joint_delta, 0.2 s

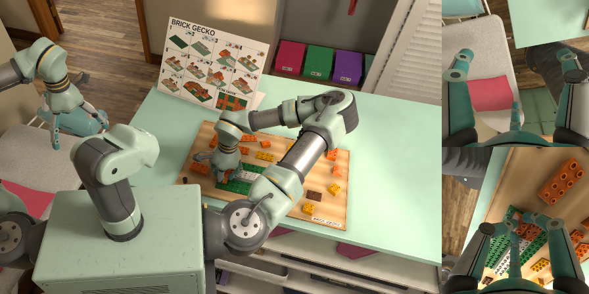R joints 107 47 -124 129 -113 73 -101, 379 -207 45, -2 8 -100, 93 -35 -4, 18, tips 0 -3 144, 21 10 146, -22 11 146. L joints 108 45 -89 109 -116 122 -67, 451 219 234, 0 0 -100, 0 -100 0, 142, tips 0 82 147, 71 -41 147, -71 -41 147. Torso joints 371. Base. Camera -279 -141 970, 65 -6 -76, -7 -100 2

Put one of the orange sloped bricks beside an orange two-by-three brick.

R490499498497490494506485t500502499i487498495m514498495 L500500500501500500500500 B500500500
